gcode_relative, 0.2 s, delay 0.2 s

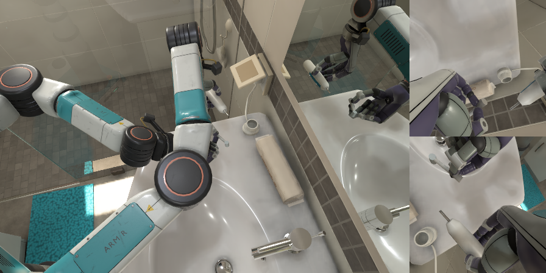R 669 -192 1027, 58 -36 -73, -72 21 -67, 24, tips 15 27 122, 21 66 123, 4 66 123, -13 63 120, -28 63 108. L 565 -272 1046, 83 -55 12, 6 30 95, 0, tips 17 -38 104, 19 -56 103, 7 -33 70, -8 -29 64, -17 -31 57. Camera 262 -409 1633, 41 25 -88, 51 -86 -1

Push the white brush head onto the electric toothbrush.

T1 G91 G1 X0.1 Y1.1 Z-0.8 A0.0 B0.0 C0.0 S9.1
T2 G91 G1 X20.1 Y-3.5 Z1.2
